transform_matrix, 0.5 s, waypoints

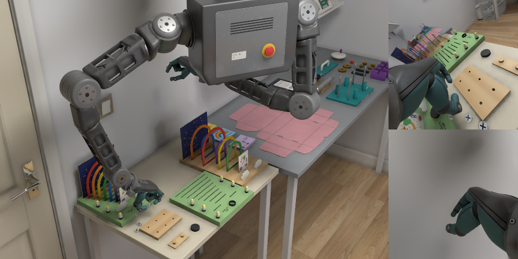R 377 131 403, 51 60 -61, 62 24 75, 11, tips 15 29 124, 15 65 126, 6 44 74, -10 40 66. L -8 355 64, 1 -4 -100, -29 96 -4, 17, tips 17 -24 107, 17 -70 107, 6 -43 74, -10 -40 66. Base. Camera -1454 685 1244, 82 -29 -50, -35 -94 -3
right matrix: -0.600 0.615 0.512 0.377 0.760 0.240 0.604 0.131 0.249 0.751 -0.611 0.403; gripper: 0.011; thumb: 0.015 0.029 0.124; index: 0.015 0.065 0.126; middle: 0.006 0.044 0.074; ring: -0.010 0.040 0.066
left matrix: -0.958 -0.286 0.008 -0.008 -0.286 0.958 -0.035 0.355 0.002 -0.036 -0.999 0.064; gripper: 0.017; thumb: 0.017 -0.024 0.107; index: 0.017 -0.070 0.107; middle: 0.006 -0.043 0.074; ring: -0.010 -0.040 0.066
base: 0.000 0.000 0.000

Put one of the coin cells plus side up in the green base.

right matrix: -0.600 0.615 0.512 0.377 0.761 0.240 0.603 0.131 0.248 0.751 -0.612 0.403; ring: -0.010 0.041 0.065
left matrix: -0.958 -0.286 -0.002 -0.004 -0.286 0.958 0.000 0.410 0.002 0.000 -1.000 0.018; gripper: 0.018; middle: 0.006 -0.044 0.075; ring: -0.010 -0.040 0.067
